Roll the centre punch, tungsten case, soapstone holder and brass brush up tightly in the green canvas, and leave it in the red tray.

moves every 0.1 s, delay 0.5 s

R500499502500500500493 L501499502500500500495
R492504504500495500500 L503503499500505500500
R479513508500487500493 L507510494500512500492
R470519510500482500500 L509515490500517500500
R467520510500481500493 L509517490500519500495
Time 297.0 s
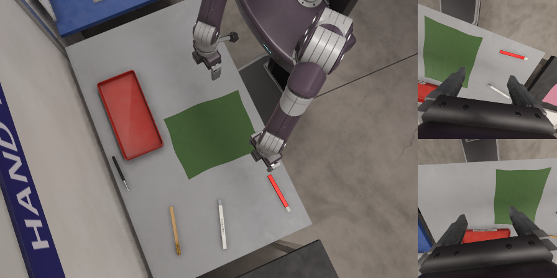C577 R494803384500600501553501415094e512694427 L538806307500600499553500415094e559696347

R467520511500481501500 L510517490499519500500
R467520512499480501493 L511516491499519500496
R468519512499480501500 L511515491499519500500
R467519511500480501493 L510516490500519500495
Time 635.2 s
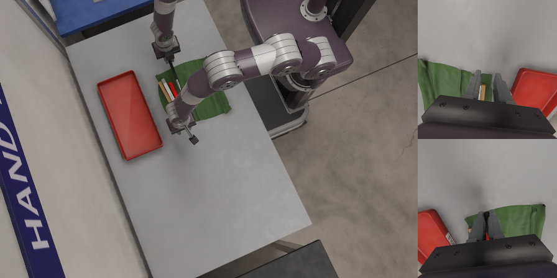C577 R455852412500600500593500536012e476729424 L470849339500600500408500461030e505733350

L485511536500494501500
R501499501501500500500 L492508522501496501500
L498502508
hold
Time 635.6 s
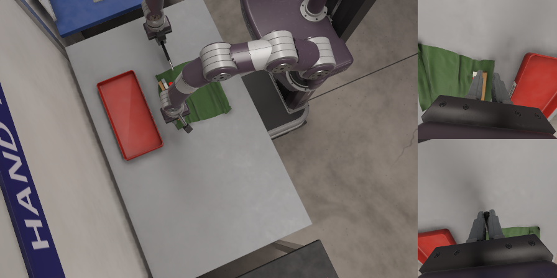C577 R447850430501600499593500538012e470728438 L464850349500600500408500460023e502735357

L501499500500500500500
hold
hold
hold
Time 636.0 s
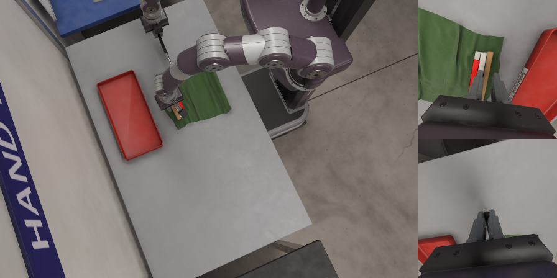C577 R444850438500600500592500539012e469727443 L458854364500600500412500453022e499741366

hold
R501498499 L502499499
R501498498
L502499499
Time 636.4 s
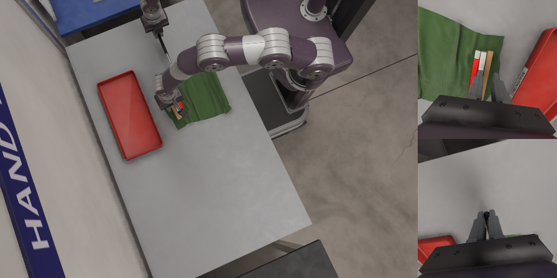C577 R444850438500600500592500539012e469728443 L458854364500600500412500453022e499741366

hold
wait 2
L501500500
L501502500
L502504500
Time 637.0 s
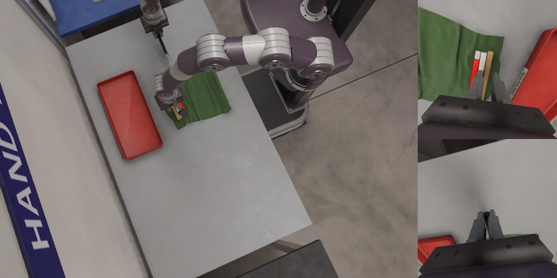C577 R444850437500600500592500539012e469728443 L458854363500600500412500453022e499741366

L502505500
L502505500
L502505500
L502505500
L502505500
L502505500
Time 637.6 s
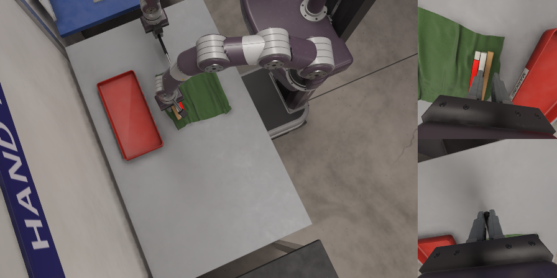C577 R444850437500600500592500539012e469728443 L458855363500600500412500453022e499742366

L502504500
L501502500
hold
hold
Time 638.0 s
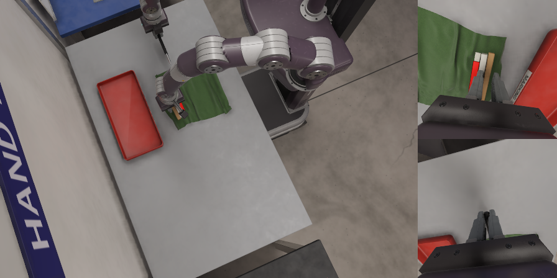C577 R444850437500600500592500539012e469728443 L458858364500600500412500453022e498744366

L501499500500499500478
hold
hold
hold
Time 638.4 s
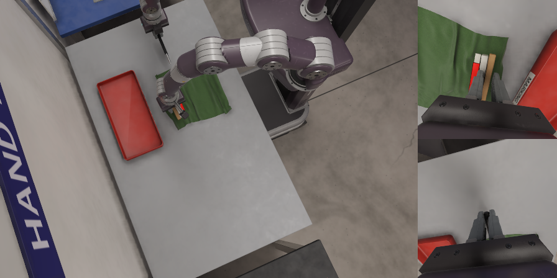C577 R444850437500600500592500539012e469728443 L459860364501600500412500453022e498745366

hold
hold
L501492498500501501500
L501483494
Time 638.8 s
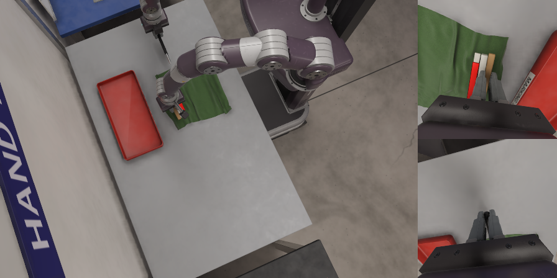C577 R444850437500600500592500539012e469728443 L459860364501600500412501452012e498746366

L501475481500503501500
L503473466500504500500
L504480454499504502500
L505491449497503505500
L506498447497503506500
L507499449496502507500
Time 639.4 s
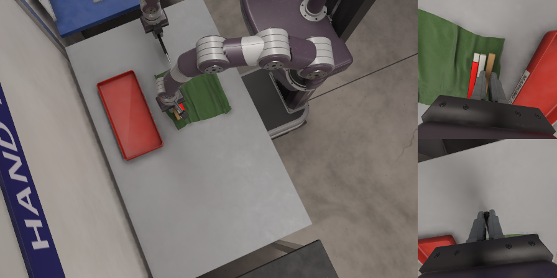C577 R444850437500600500592500539012e469728443 L459856362499600500411500454012e499743366

L506501458495502509500
L504504469494502512500
L502505481493501515500
L499504491493500517500
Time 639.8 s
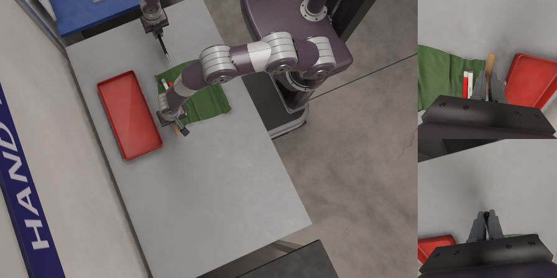C577 R444850437500600500592500539012e469728443 L460849343495600498409494458012e502736356

L498503497493500518500
L499504499492500517500
L500505499492500517500
L500505499493500517500
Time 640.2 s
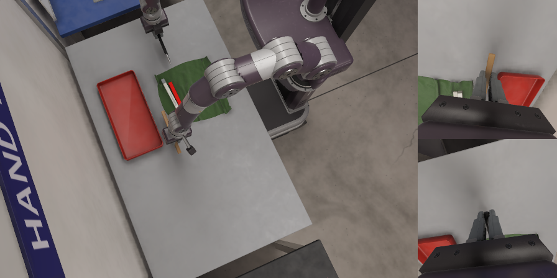C577 R444850437500600500592500539012e469728443 L461850327481598492410479462012e507735346

L500504500493500517500
L500505501494500516500
L501510501496500510500
L501514501
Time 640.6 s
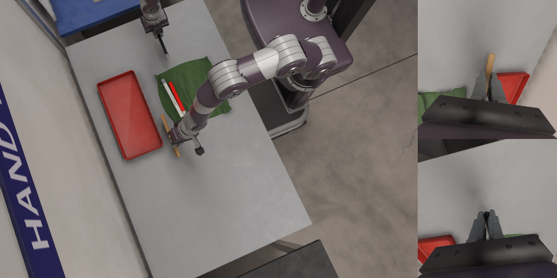C577 R444850437500600500592500539012e469728443 L461852326460590484417457465012e509736345

L501509500
hold
Le517506508
L501499501
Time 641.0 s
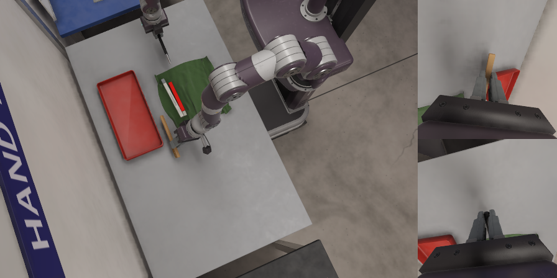C577 R444850437500600500592500539012e469728443 L460855325440576475430435471012e509743346

hold
hold
Le516506508
L500500501
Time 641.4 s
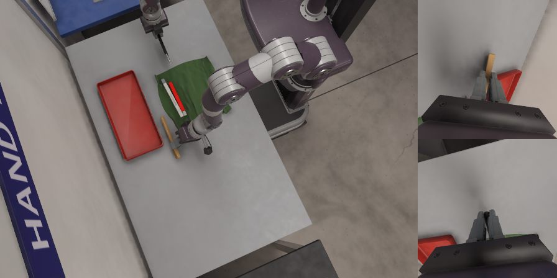C577 R444850437500600500592500539012e469728443 L460858325439575474431434471012e509747345

hold
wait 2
L501500500
L501502500
L501504500
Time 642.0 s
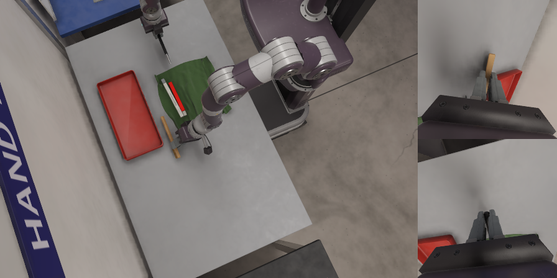C577 R444850437500600500592500539012e469728443 L460858326439575474431434471012e509747346

L501505500
L501503500
hold
L501499500
hold
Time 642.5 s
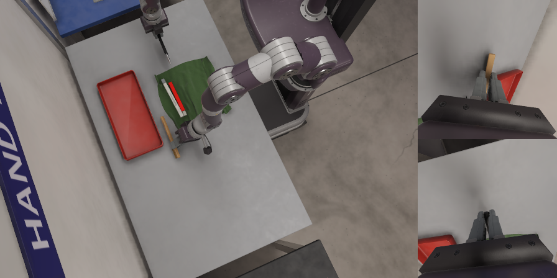C577 R444850437500600500592500539012e469728443 L460859326439575474431434471012e508748346

hold
hold
hold
hold
L501498500500500501510
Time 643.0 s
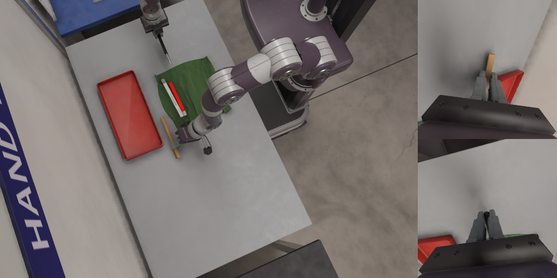C577 R444850437500600500592500539012e469728443 L460860326439575474431433471012e508750345

L502497500500500501506
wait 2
L503498502
L506496503
L508495503
L508494503
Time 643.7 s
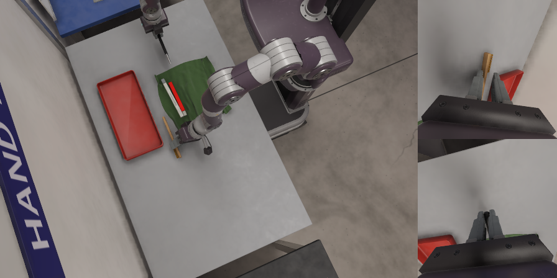C577 R444850437500600500592500539012e469728443 L460860326438574474432433471021e508749345

L509489504500500498500
L509484505502500495500
L506488505504500490500
L501495505506500485503
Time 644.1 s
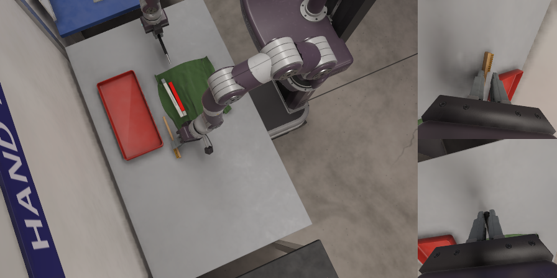C577 R444850437500600500592500539012e469728443 L461859326438574474432433471018e509748346

L498499505507500483500
L497498504508500483500
L498498503506500486500
L499499502504500489500
